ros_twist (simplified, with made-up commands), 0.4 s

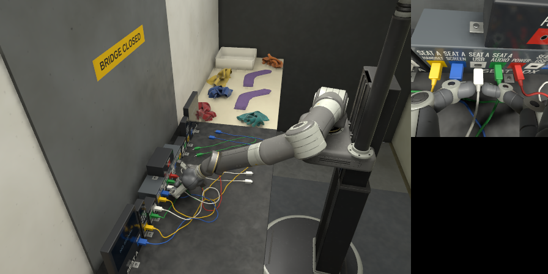R 668 267 50, 73 -3 -68, -1 -100 4, 9, tips 0 -19 159, 30 126 155, 0 13 161, -30 121 161. Camera 225 1206 1047, 24 -78 -58, -96 -27 -3

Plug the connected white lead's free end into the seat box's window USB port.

twist: {linear: {x: 0.010, y: 0.000, z: 0.001}, angular: {x: 0.00, y: 0.00, z: 0.00}}
gripper: {position: 0.000}
thumb: {thumb_x: 0.000, thumb_y: 0.000, thumb_z: 0.000}
index: {index_x: 0.000, index_y: 0.000, index_z: 0.000}
middle: {middle_x: 0.000, middle_y: 0.000, middle_z: 0.000}
ring: {ring_x: 0.000, ring_y: 0.000, ring_z: 0.000}
